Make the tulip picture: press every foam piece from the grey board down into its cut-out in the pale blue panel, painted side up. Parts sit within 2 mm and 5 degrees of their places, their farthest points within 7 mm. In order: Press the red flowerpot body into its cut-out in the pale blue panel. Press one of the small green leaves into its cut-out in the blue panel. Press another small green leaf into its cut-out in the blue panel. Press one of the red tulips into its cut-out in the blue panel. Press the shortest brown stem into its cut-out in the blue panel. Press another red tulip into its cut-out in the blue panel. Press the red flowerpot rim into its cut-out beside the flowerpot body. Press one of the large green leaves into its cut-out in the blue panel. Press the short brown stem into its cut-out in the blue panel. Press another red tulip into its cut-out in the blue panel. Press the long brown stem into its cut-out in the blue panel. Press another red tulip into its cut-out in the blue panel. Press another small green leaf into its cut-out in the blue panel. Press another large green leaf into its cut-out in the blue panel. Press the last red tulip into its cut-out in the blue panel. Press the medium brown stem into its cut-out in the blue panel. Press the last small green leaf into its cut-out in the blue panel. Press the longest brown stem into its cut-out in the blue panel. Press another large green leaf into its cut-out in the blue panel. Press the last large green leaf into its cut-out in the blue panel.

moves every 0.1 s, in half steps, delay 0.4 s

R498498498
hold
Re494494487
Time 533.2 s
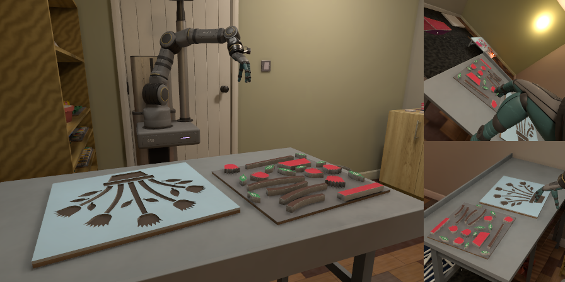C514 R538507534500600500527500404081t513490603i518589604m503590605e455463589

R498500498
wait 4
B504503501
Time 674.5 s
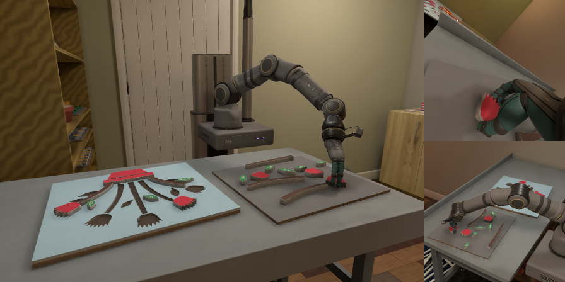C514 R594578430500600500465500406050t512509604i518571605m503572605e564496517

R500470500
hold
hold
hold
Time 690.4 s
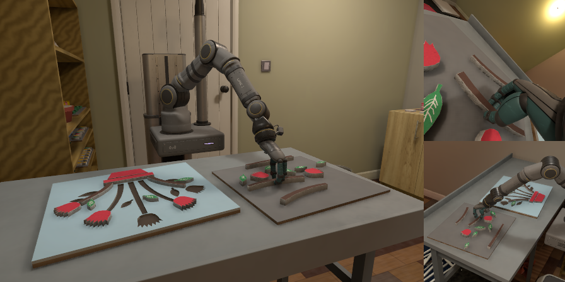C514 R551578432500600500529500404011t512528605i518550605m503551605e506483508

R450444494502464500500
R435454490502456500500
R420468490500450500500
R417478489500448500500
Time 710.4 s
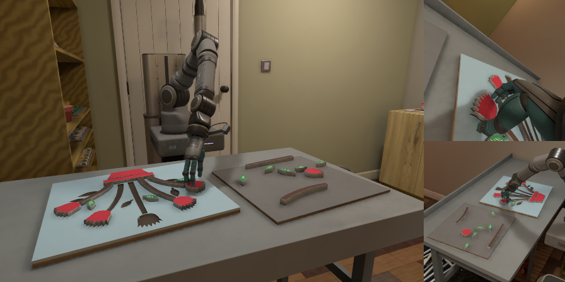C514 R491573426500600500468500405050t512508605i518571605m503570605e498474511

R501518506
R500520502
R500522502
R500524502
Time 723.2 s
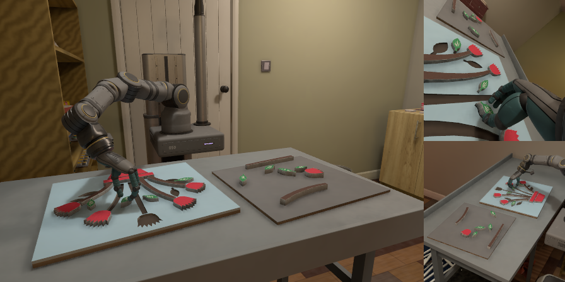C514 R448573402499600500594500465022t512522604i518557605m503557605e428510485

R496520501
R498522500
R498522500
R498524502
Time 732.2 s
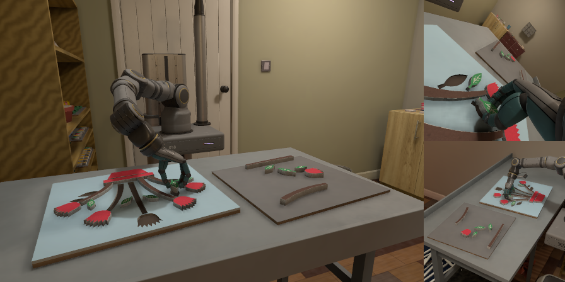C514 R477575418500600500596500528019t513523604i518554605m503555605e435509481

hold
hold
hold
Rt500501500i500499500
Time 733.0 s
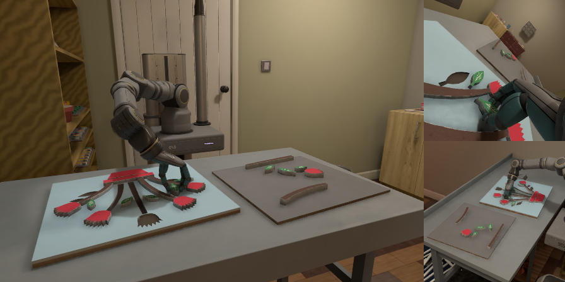C514 R477577418500600500596500527018t513523604i518554605m503555605e435510481

Rt500498500
hold
Ri500502500m500501500
Ri500502500m500501500
R500498500
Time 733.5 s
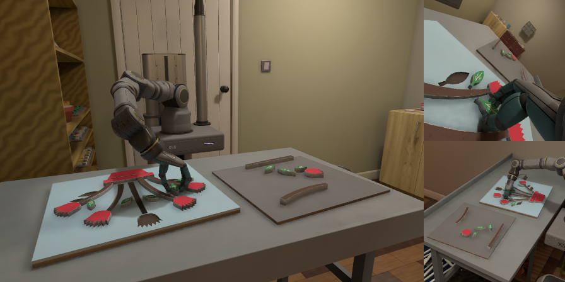C514 R477577418500600500596500527023t512521604i518556605m503557605e435510481

R500494500i500501500
R500486500e495500503
R498480500
R498476500500500502500
R492476498498500510500
R486480497494500521500
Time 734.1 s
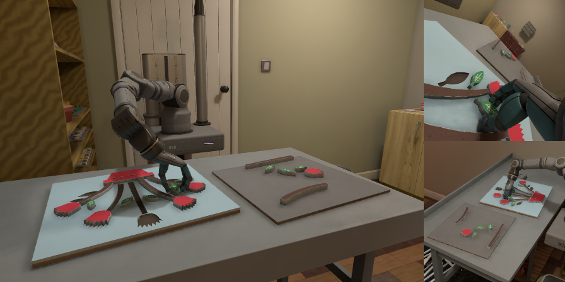C514 R477576418500600500596500527026t512520604i518559605m503559605e435510481

R480486496492500527500
R480492496492500529500
R484500497493500523500
R490508498
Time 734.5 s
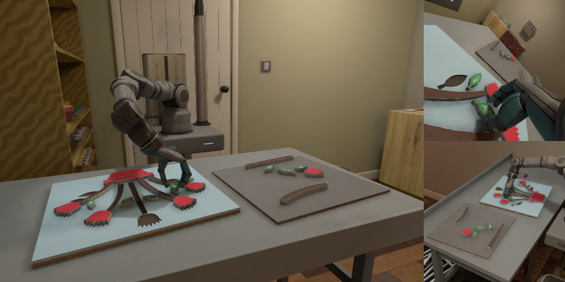C514 R476573417496600499596504527026t512520604i518559605m503559605e435508482

R494514499
R496518499
R498520500
R496524501
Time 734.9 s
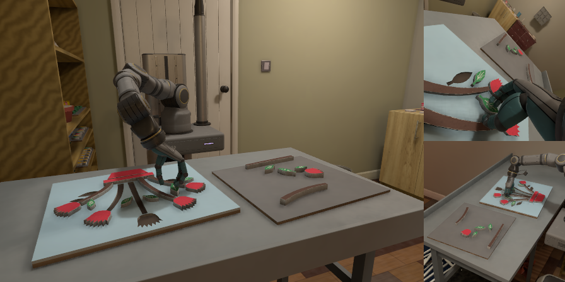C514 R473572417483598495595518527026t512520604i518559605m503559605e436503482

R496522501
Ri500502500
R495512503i500503501
R497500504
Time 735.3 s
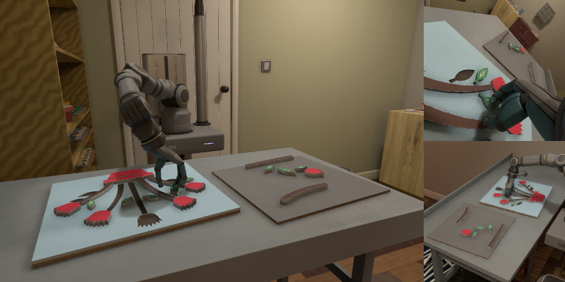C514 R473574417482598494595518527025t512520604i518558605m503559605e436504482

R498486502i501504502m500502501
R500474502i501504501
R500464500m500501500
R500460500i500500499m500499500
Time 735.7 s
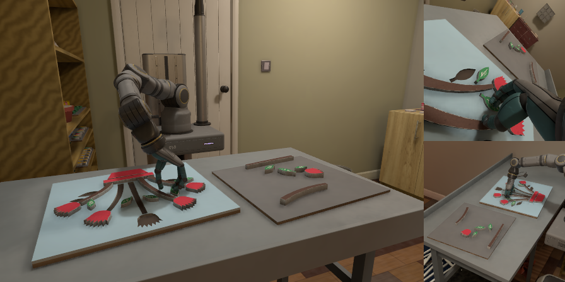C514 R472575417483598494595518527025t512520604i517557605m503558605e436504482

R500468500i500499500m500499500
hold
Ri500499500
hold
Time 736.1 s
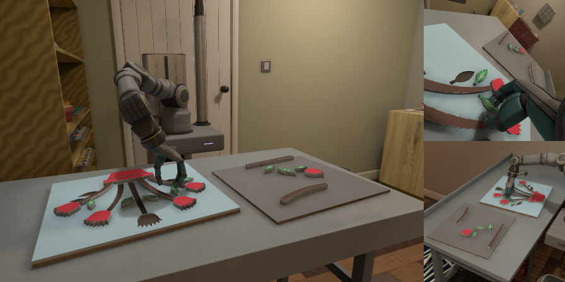C514 R472571417482598494594519527027t512520604i518561606m503560605e436502483

hold
R500498500
hold
R508498502t500493501i500506500m500506500
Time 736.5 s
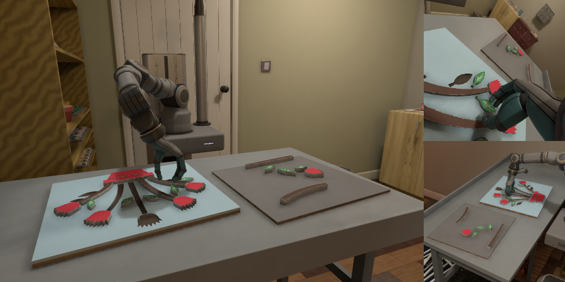C514 R472569417482598494594519527026t512520604i518559605m503559605e436501483

R521498506t500488501i500511500m500512500
R544498513500500498500t500483500i500516500m500516500
R573498521t501484500i500516500m500516500
R601498527503502496500
R622498533503502495500
R633496538504502493500t500498500e533492490
R637496541502502492500
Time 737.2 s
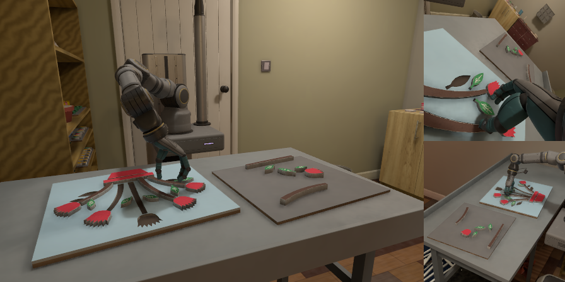C514 R476568418482598494595518527053t512507605i518572606m503572606e437500483

R639496541502502492500
R641496539502502492500
R641496539502502492500
R641496539502502492500
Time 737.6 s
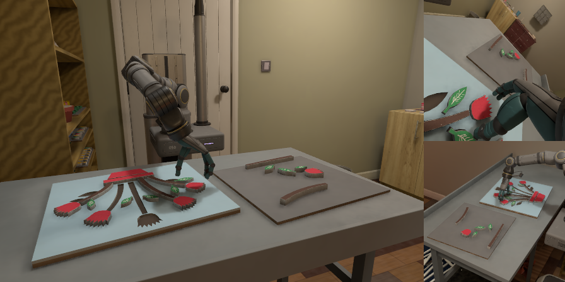C514 R495568423485599496595516526069t513499605i518580606m503580606e443498482

R639496539502502492500
R639496539
R639496541501502494500
R641496541502502492500
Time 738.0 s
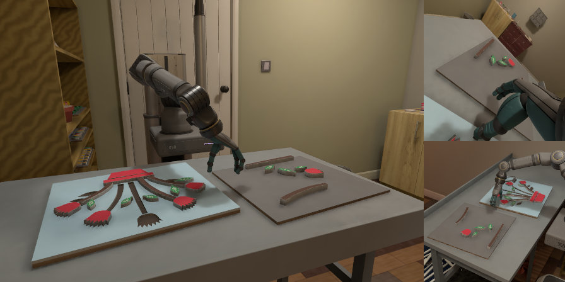C514 R517568429488599497596512525069t513499605i518580606m503580606e452497480

R641496541502502492500
R639498539502502492500
R639500539502502492500e591532503
R639504539502502492500e596540508
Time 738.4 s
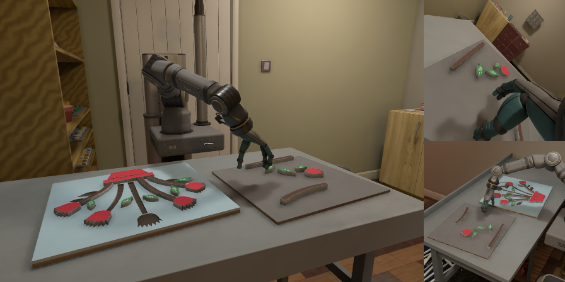C514 R539567436491600498597509525069t513499605i518580606m503580606e464498478

R635514540502502492500e597546514
R625524536501502494500e598552522
R604530532501502494500
R577530522
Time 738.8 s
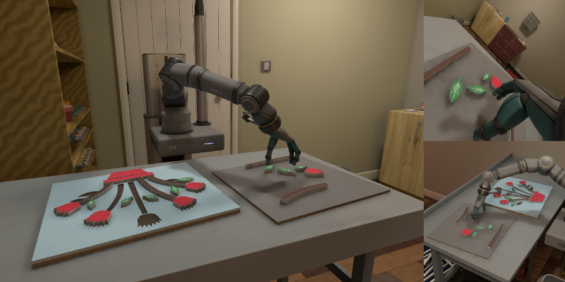C514 R561567442495600499597505524069t513499605i518580606m503580606e478503478

R550524514499502496500
hold
hold
hold
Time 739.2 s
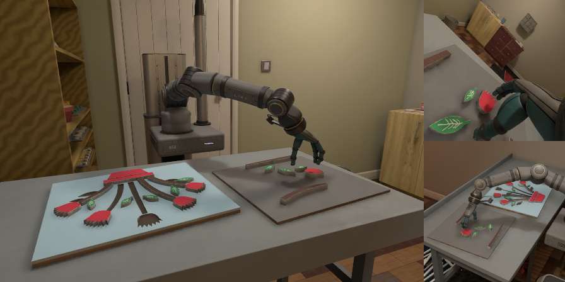C514 R580570447498600501597502523069t513499605i518580606m503580606e493511481

hold
hold
hold
hold
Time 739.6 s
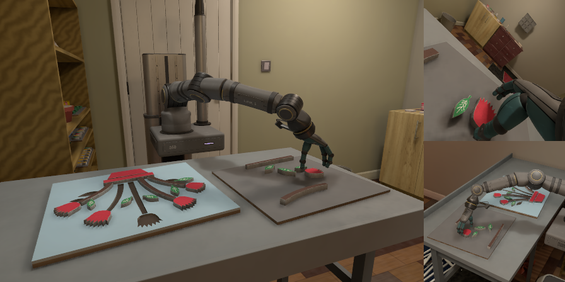C514 R585573449500600500598500522069t513499605i518580606m503580606e495513482

R498506500t500504500i500495500m500495500
R498514500t500510500i500490500m500490500
R496522501t500502500i500499500m500500499
R496524499i500500499m500499500
R496522499t500503500i500496500m500496500
R498518500t500503500i500495500m500495500
Ri500496500m500495500
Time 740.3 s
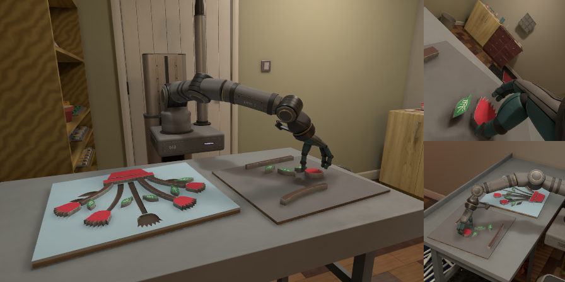C514 R585575449500600500598500522057t513505605i518574606m503574606e495513482

Rt500503500m500498500
Rt500501500i500499500m500499500
Ri500499500
Rt500502500i500498500m500499500
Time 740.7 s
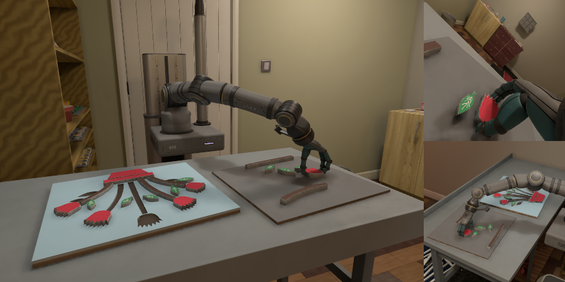C514 R584578449500600500598500522053t513506605i518571605m503571605e495515482

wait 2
R498484500
R496466499500502500500m500499500
R478442489500508498500
R456428477500518500500i500498500m500498500
R423434457500528500500
R396452442500534500500t500502500
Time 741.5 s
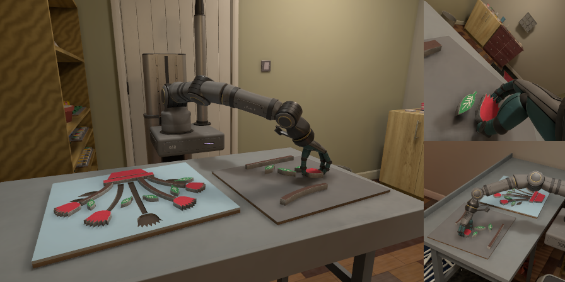C514 R584577449500600500598500522051t513506605i518570605m503570605e495514482

R377474432500538500500
R370488428502540500500t500503500
R368496426502542500500
R366498425500542500500
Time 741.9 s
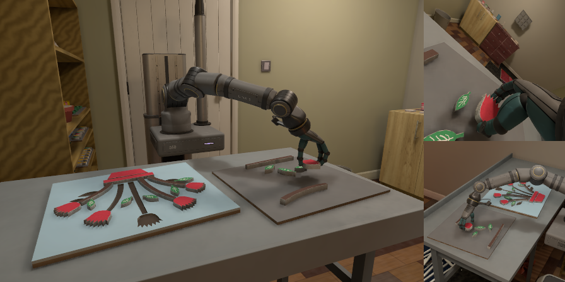C514 R578567445500600500599500512050t513506605i518569605m503569606e485504480

R366500425500542500500e415472507
R366500425500542500500
R366500425500542500500
R366498425500542500500
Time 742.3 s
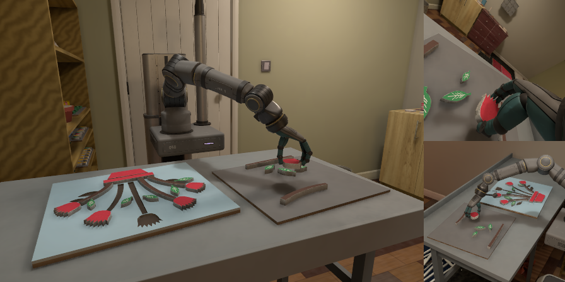C514 R558565434500600500600500491050t513507605i518569605m503569606e470496479

R368500426500542500500
R368498426500540500500
R368500426500540500500
R366500425500542502500
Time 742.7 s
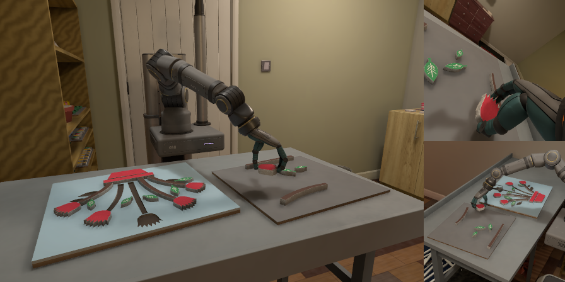C514 R537565422500600500595500468050t513507605i518569605m503569606e459493481

R366500425500542502500
R366498425500542502500
R368498426500542500500
R368500426500542500500i500498500
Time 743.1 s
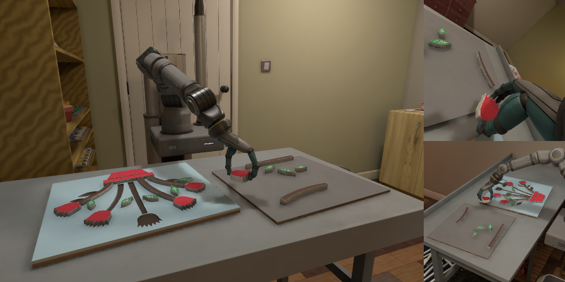C514 R517565410501600500586499448050t513507605i518569605m503569606e451491483

R368502426500542500500
R370506426500540500500
R378518430498540500500
R390532438498536502500
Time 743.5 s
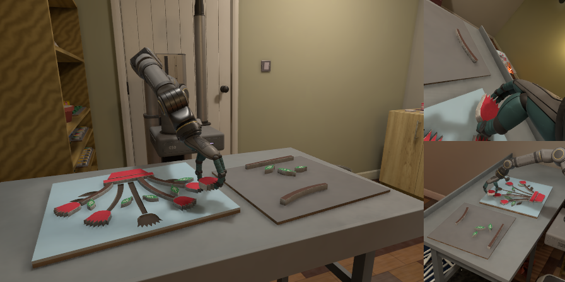C514 R496565398500600500572500430049t513507605i518569605m503569606e447493483

R418540454498528502500
R447542471500518502500
R473530484
R487518493
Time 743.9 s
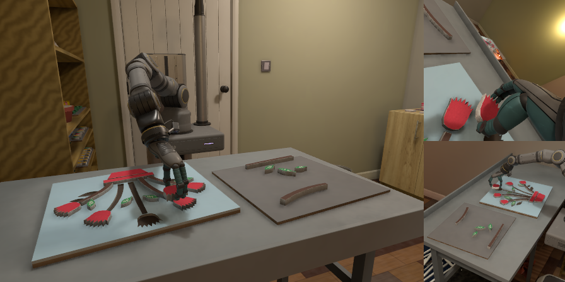C514 R476567387501600500555500416049t513507605i518568605m503569606e445499481

hold
hold
hold
hold
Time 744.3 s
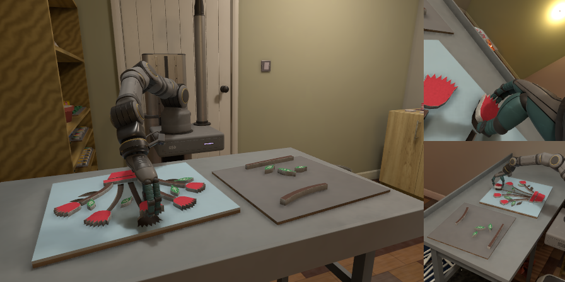C514 R468573382500600500546500411049t513507605i518568605m503569606e445504479

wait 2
R498504498
R498508498
R498512498
R498514498
R498514500
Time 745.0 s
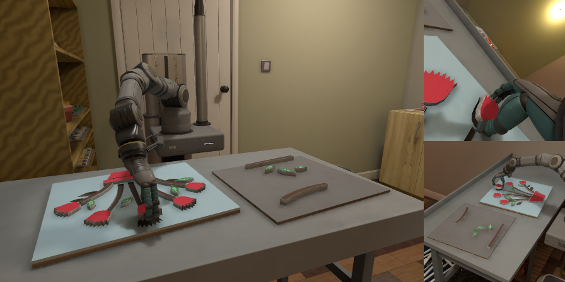C514 R467573382500600500546500411049t513507605i518568605m503569606e445504479

R500514500
hold
hold
R500502500m500498500
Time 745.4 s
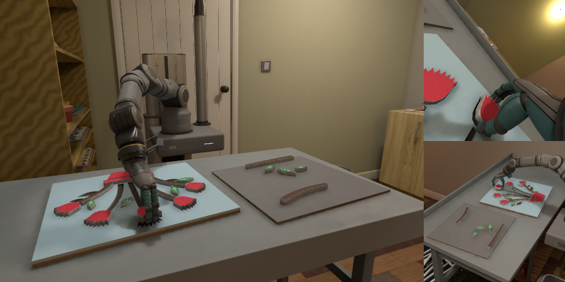C514 R467575382500600500546500411049t513507605i518568605m503569606e445506478

hold
hold
Rt500503500
hold
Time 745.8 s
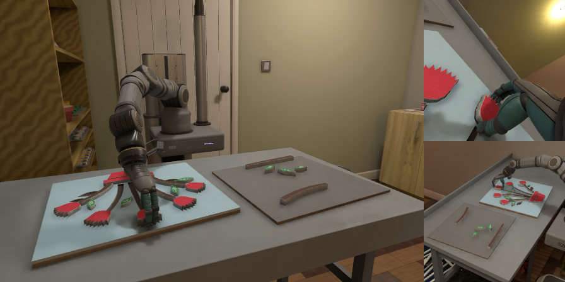C514 R467577382500600500546500411049t513507605i518568605m503569606e445506478

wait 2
Rt500502500
hold
Rt500501500
hold
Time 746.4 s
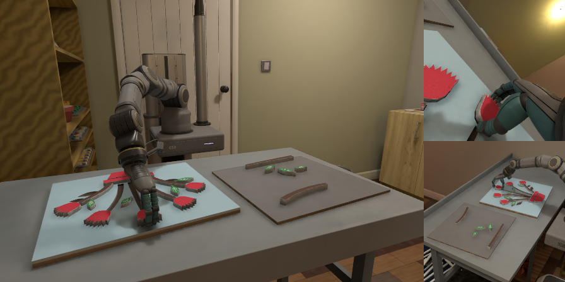C514 R467577382500600500546500411048t513507605i518568605m503568606e445506478

hold
Ri500499500m500500499
R500500502t500501500i500501500m500501500
Rt500499500
Rt500498500i500502500m500502500
Rt500497500i500502500m500502500
Rt500496500i500503500m500503500
Rt500498500
Rt501500500i500504500m500503500
Rt500501500m500503500
R500498500
R500494500t499500500
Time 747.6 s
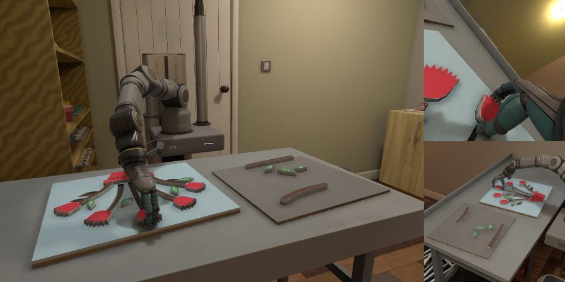C514 R467577382500600500546500411056t513504605i518573605m503573605e445506478

R500486500
R500480502
R497476504
R494476511
R489482522
R485490532t501500500
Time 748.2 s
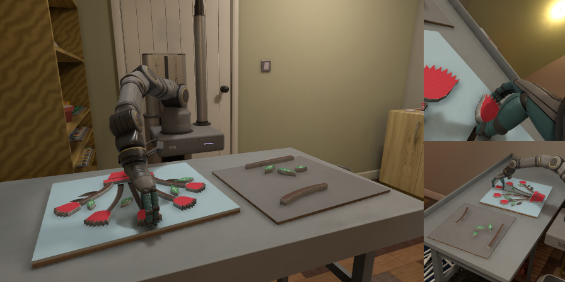C514 R467576382500600500546500411058t512504605i518575605m503575605e445505478

R482494537
R482498537500500498500e468472524
R485502534e471478521
R489508524e479488514
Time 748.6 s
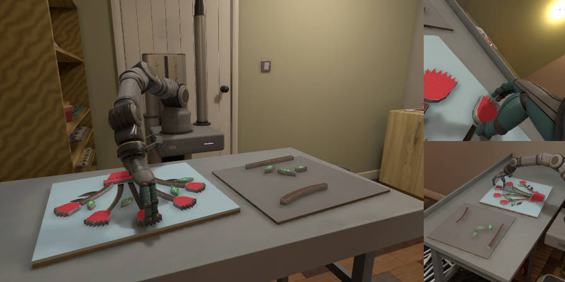C514 R466573384500600500546500411058t512504605i518575605m503575605e443501480

R495512513e489498506
R496516507e494504501
R499520504e496510497
R498520502
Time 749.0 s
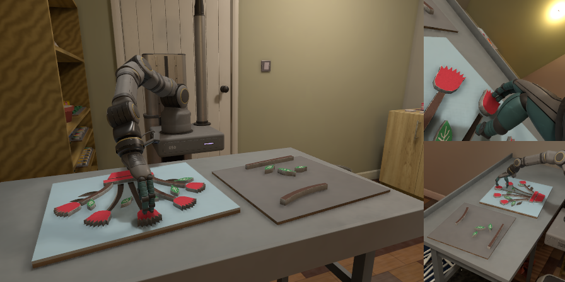C514 R463573389500600500546500411058t513504605i518575605m503575605e438497484

R498524502
R498524502
hold
R500514502m500499501
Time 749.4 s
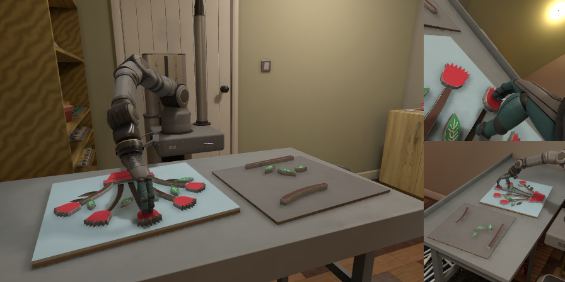C514 R463574391501600499546499411058t513504605i518575605m503575605e438498484

R500502500
R500488498
R500476498i500499500
R500464498
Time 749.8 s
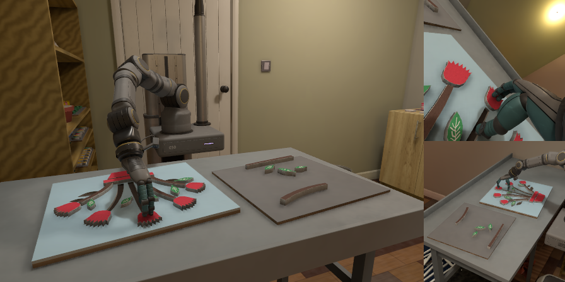C514 R463576391501600498546498411059t513504605i518575605m504575605e437498484

R500460500
R500468500
hold
R500490500
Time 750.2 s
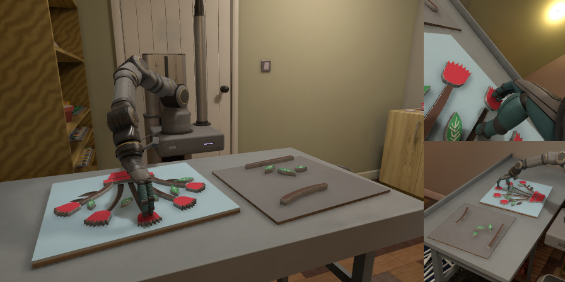C514 R463574390501600500546499411058t513504605i518575605m504575606e438497484

hold
hold
hold
R516500503t500501500i500497500m500497500
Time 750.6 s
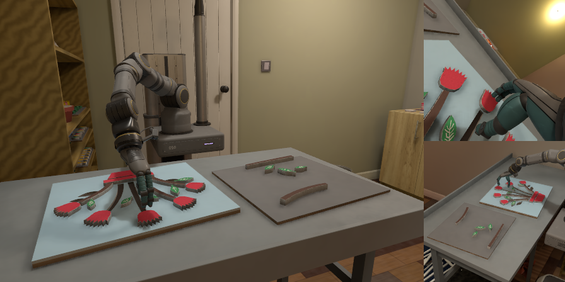C514 R463570391501600500546500411058t513504605i518574605m504574606e438495485

R535498507t500507500i500491500m500492500
R570498515500498500500t500511500i500488500m500488500
R601496523t500510500i500489500m500489500
R627496528500496500500t500509500i500495500m500494500
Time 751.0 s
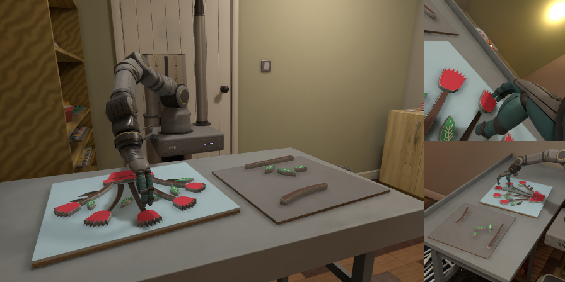C514 R463569391501600500546500411057t513504605i518574605m504574606e438495485

R644494534500496500500t500503500i500497500m500497500
R650494535500494500500t500504500
R654494536t500501499i500497499m500498499
R654494534500494500500t500502500i500499500m500499500
